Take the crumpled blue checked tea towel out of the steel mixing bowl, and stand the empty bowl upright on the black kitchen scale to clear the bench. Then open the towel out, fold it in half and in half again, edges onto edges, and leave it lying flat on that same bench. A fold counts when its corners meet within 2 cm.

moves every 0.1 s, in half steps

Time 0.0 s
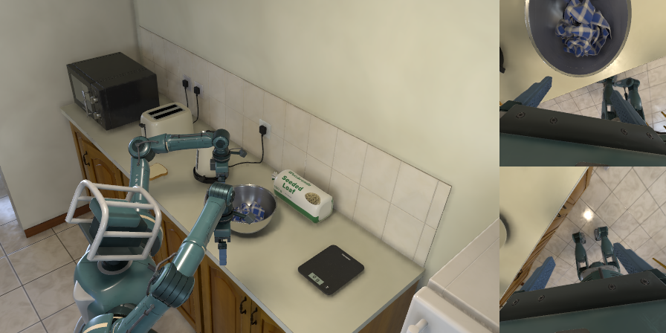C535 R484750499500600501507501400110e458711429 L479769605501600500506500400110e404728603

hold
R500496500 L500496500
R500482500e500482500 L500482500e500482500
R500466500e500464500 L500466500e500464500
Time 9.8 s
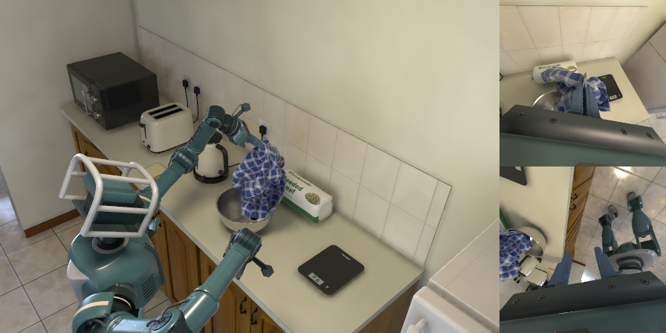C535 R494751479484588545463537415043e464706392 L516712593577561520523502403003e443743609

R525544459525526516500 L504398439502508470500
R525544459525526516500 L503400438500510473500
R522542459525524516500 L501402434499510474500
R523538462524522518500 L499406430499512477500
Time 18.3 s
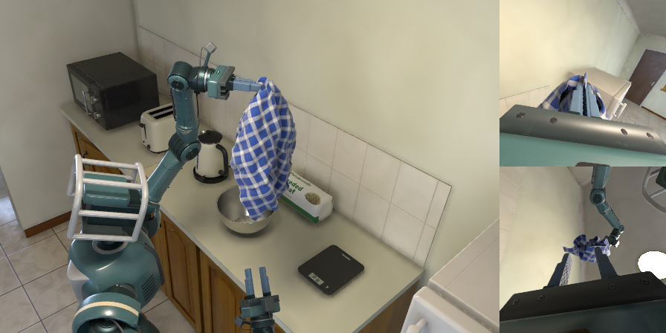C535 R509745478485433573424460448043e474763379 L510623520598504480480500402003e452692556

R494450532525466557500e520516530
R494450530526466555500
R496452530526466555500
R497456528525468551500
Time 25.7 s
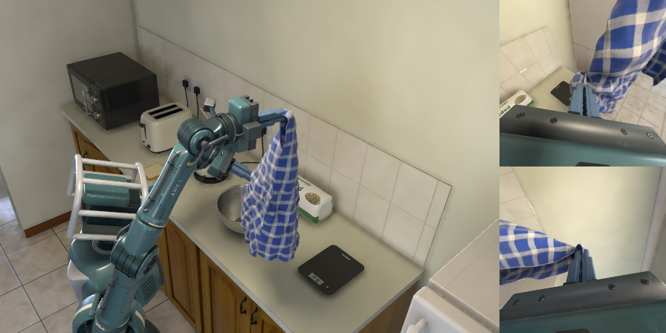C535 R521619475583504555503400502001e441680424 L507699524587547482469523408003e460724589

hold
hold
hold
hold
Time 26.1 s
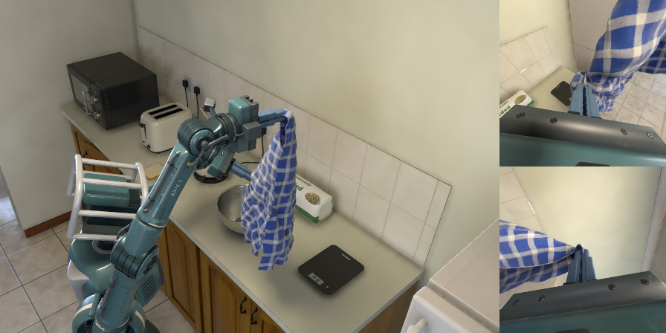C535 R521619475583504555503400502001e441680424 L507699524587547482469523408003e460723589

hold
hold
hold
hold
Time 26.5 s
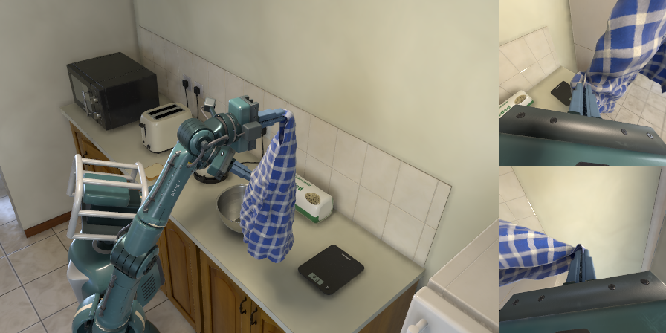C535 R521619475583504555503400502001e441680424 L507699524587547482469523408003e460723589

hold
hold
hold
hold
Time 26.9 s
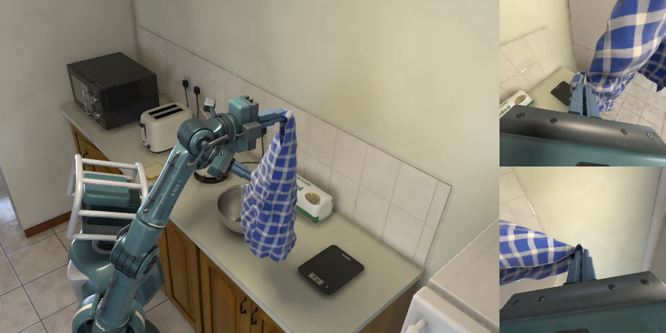C535 R521619475583504555503400502001e441680424 L507699524587547482469523408003e460723589

hold
hold
hold
hold
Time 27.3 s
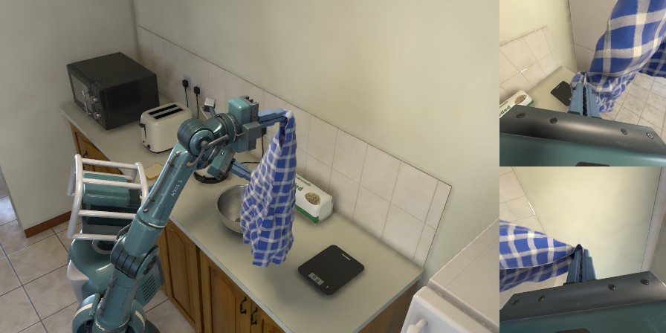C535 R521619475583504555503400502001e441680424 L507699524587547482469523408003e460723589

hold
hold
hold
hold
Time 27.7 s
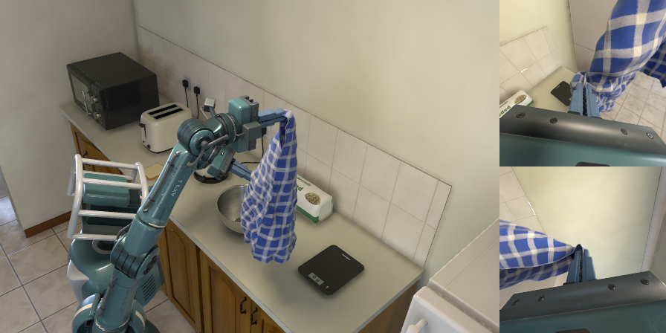C535 R521619475583504555503400502001e441680424 L507699524587547482469523408003e460723589

hold
hold
hold
hold
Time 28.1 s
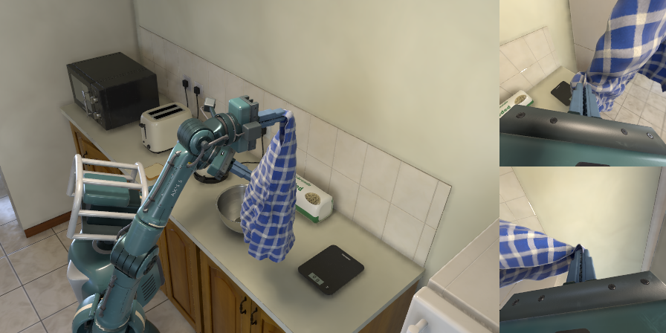C535 R521619475583504555503400502001e441680424 L507699524587547482469523408003e460723589

hold
hold
hold
hold
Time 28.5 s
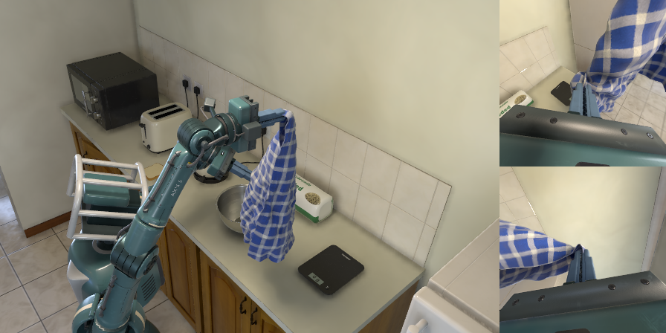C535 R521619475583504555503400502001e441680424 L507699524587547482469523408003e460723589

hold
hold
hold
hold
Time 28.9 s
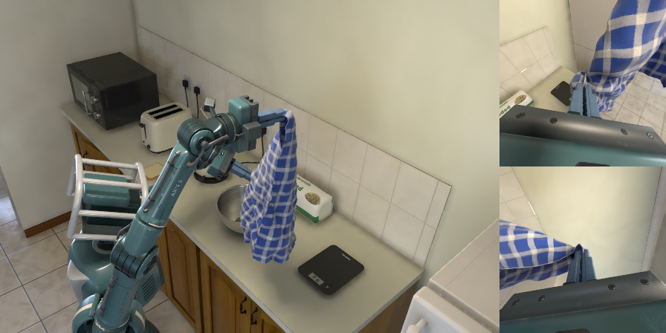C535 R521619475583504555503400502001e441680424 L507699524587547482469523408003e460723589

hold
hold
L500500500500500500540
L500500500500500500540
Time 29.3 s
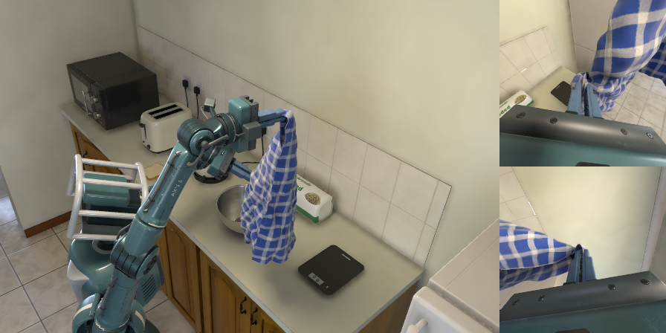C535 R521619475583504555503400502001e441680424 L507699524587547482469523408012e460723589

L500500500500500500540
L500500500500500500533
hold
hold
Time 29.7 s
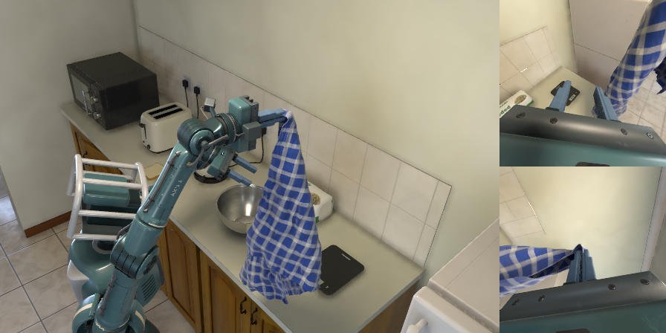C535 R521619475583504555503400502002e441680424 L507699524587547482469523408048e460723589

hold
hold
hold
hold
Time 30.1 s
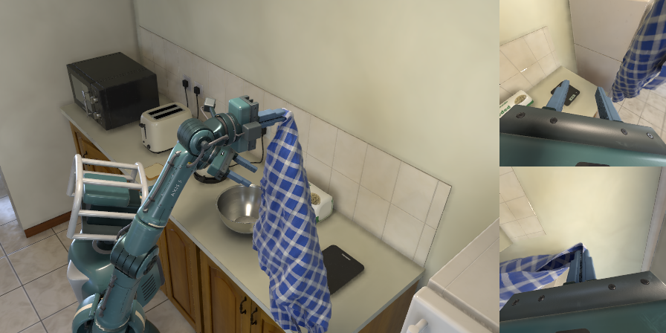C535 R521619475583504555503400502001e441680424 L507699524587547482469523408050e460724589

L494500511e487498513
L484502530e468498532
L466506558502502501500e451510553
L452514585503504503500e440528566
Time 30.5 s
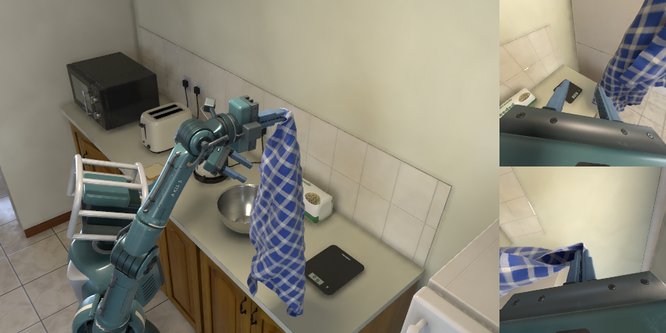C535 R521619475583504555503400502002e441680424 L502700532586547482468523408050e454724595

L448532599507508511500e434544571
L451562595516514520500
L456586588523518525500
L462598582527522528500
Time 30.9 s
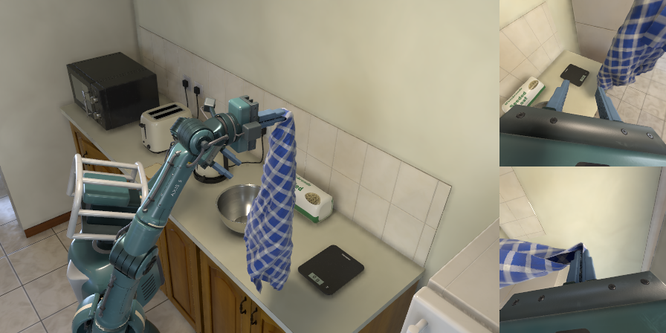C535 R521619475583504555503400502002e440680424 L492713551577560480456529415050e440735609

L462604582528524530500
L462604582527524532500
L462600582527522532500
L462600582528522530500
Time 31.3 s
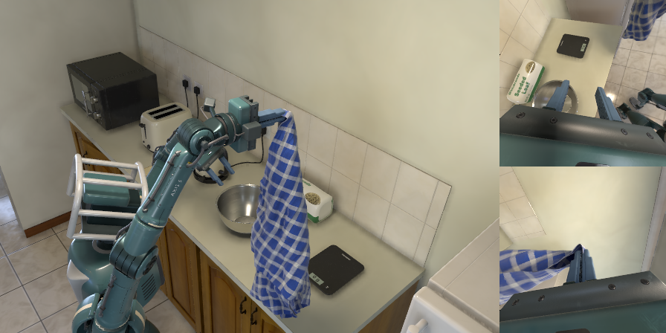C535 R521619475583504555503400502002e440680424 L484735569558579483435532431050e423746617

L460600582528524530500
L459600583528524530500
L461598584528524530500
L461598584528524530500
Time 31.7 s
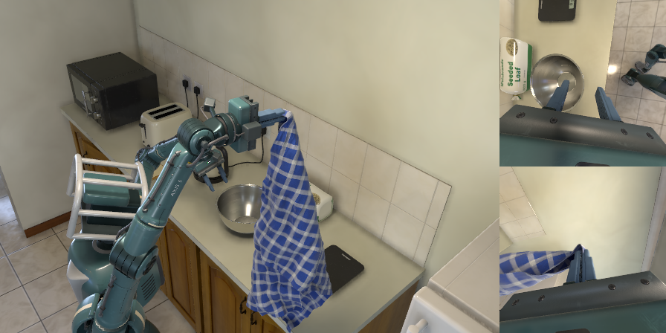C535 R521619475583504555503400502002e441680424 L476756586537592491418528450050e405750619

L463600585528524530500
L464600581527522528500
L475604568522518522500
L488608549516512516500e466498495
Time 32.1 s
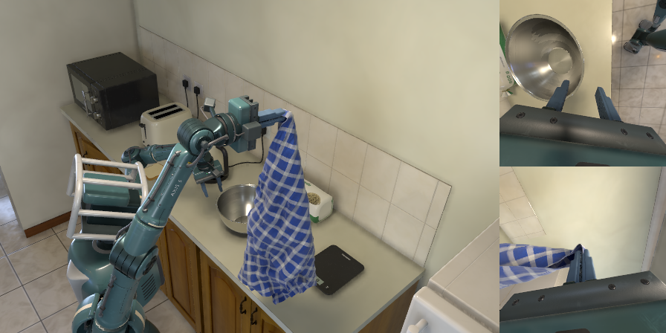C535 R521619475583504555503400502002e440680424 L470777601519598503408519466050e392748618

L499600529509508510500
L506576513
L505546504
L504518501
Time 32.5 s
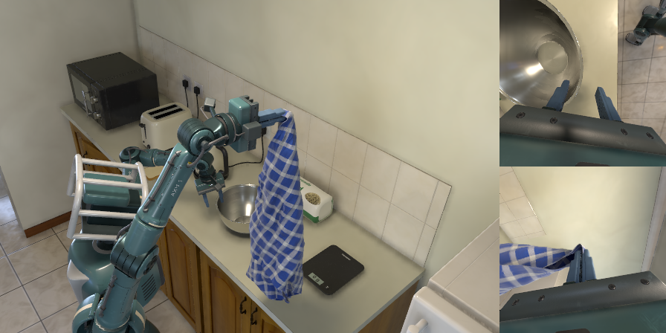C535 R521619475583504555503400502002e441680424 L471791604516599506406517469050e390748617

hold
hold
hold
hold
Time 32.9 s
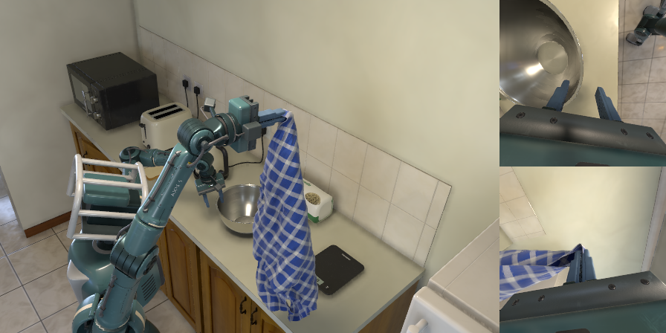C535 R521619475583504555503400502002e441680424 L471791604516598506407517469050e390748617

hold
E502505
E510524
E521548
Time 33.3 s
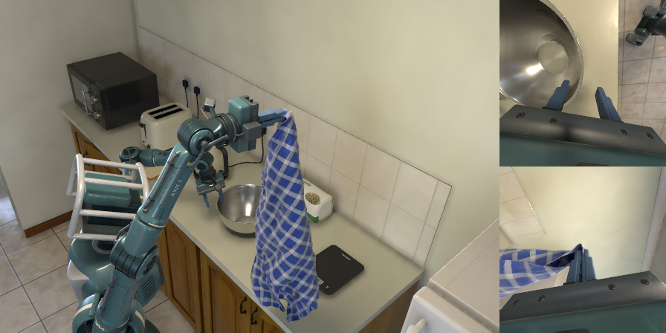C535 R521619475583504555503400502002e441680424 L471791604517598506407517469050e390748617

E528564
E526558
hold
hold
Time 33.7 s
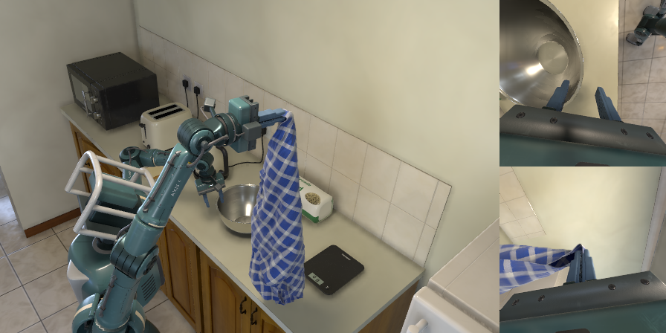C535 R521619475583504555503400502002e441680424 L471791604517598506407517469050e390748617

hold
hold
hold
hold
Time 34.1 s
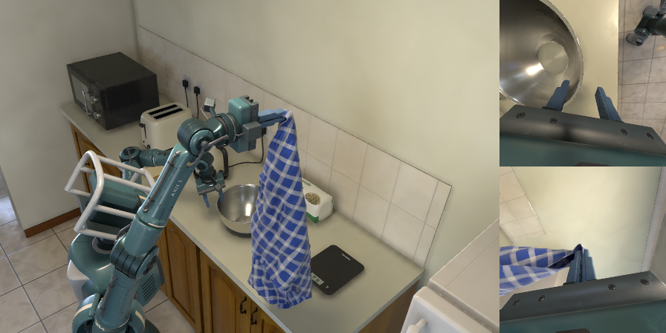C535 R521619475583504555503400502002e441680424 L471791604517598506407517469050e390748617

hold
hold
hold
hold
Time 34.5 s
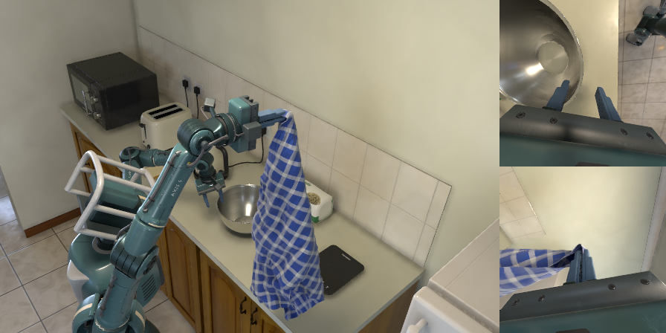C535 R521619475583504555503400502002e441680424 L471791604517598506407517469050e390748617

hold
hold
hold
hold
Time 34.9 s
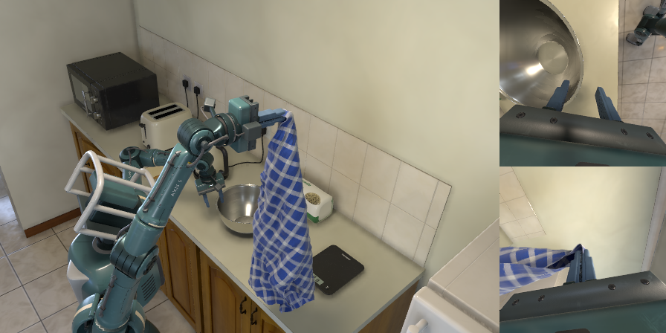C535 R521619475583504555503400502002e441680424 L471791604517598506407517469050e390748617

hold
hold
hold
hold
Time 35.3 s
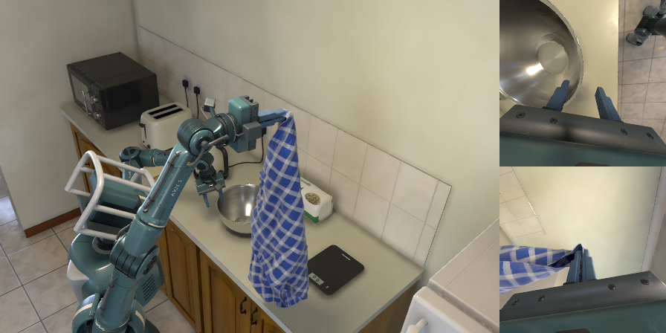C535 R521619475583504555503400502002e441680424 L471791604517598506407517469050e390748617

hold
hold
hold
hold
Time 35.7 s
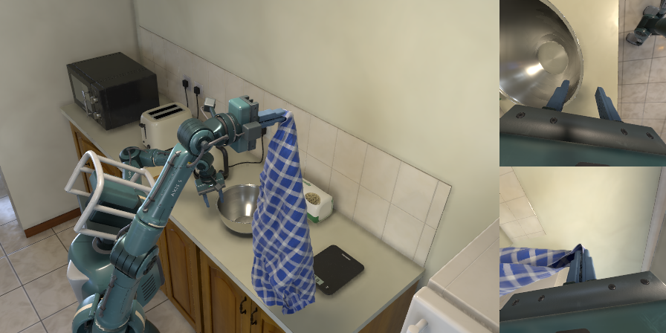C535 R521619475583504555503400502002e441680424 L471791604517598506407517469050e390748617

hold
hold
hold
hold
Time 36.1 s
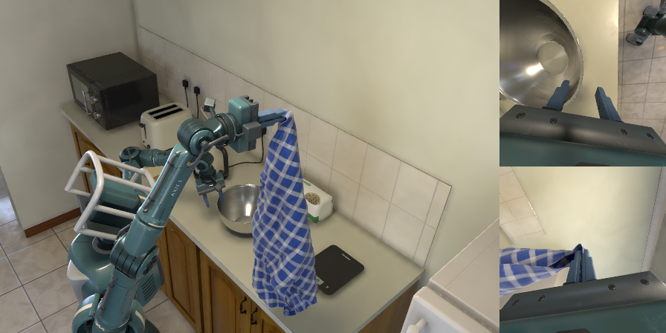C535 R521619475583504555503400502002e441680424 L471791604517598506407517469050e390748617

hold
hold
hold
hold
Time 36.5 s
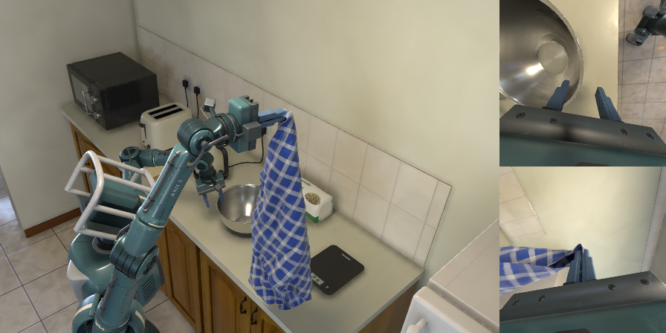C535 R521619475583504555503400502002e441680424 L471791604517598506407517469050e390748617

hold
hold
hold
hold
